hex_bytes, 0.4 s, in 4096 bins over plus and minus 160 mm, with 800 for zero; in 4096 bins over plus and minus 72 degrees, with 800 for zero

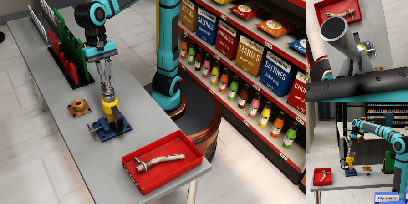R -174 698 896, 18 94 -30, -86 0 -51, 20. Camera 1789, -1 68 74, 100 1 0

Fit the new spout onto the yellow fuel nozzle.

7D47F786E800800800FFF
